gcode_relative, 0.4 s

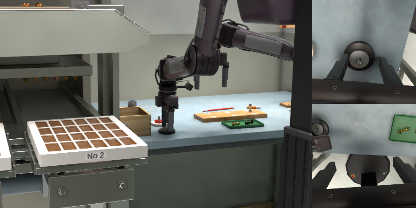R 444 8 962, 0 0 -100, 0 -100 0, 110. L 498 161 810, 0 0 -100, -99 17 0, 58. Camera -1182 1053 1272, 88 -44 -20, -45 -89 0

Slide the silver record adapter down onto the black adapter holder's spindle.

T2 G91 G1 X0.3 Y0.7 Z68.5
